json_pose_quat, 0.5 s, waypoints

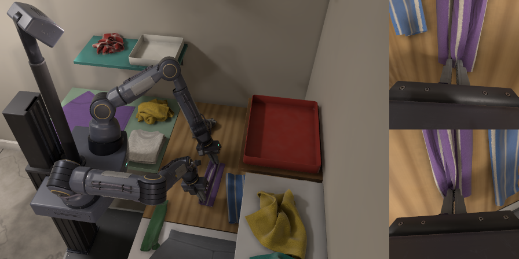R 532 25 775, 38 -4 -93, 92 -11 38, 3. L 562 252 774, 37 -5 -93, -92 12 -37, 8. Base. Camera 681 -927 2154, -13 70 -70, 99 16 -2
{"right": {"position": [0.532, 0.025, 0.775], "rotation": [0.143, 0.735, 0.650, 0.129], "gripper": 0.003}, "left": {"position": [0.562, 0.252, 0.774], "rotation": [0.124, -0.648, 0.738, -0.144], "gripper": 0.008}, "base": [0.000, 0.000, 0.000]}

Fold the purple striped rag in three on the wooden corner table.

{"right": {"position": [0.537, 0.024, 0.776], "rotation": [0.142, 0.736, 0.650, 0.126], "gripper": 0.018}, "left": {"position": [0.566, 0.251, 0.777], "rotation": [0.125, -0.647, 0.738, -0.143], "gripper": 0.018}}
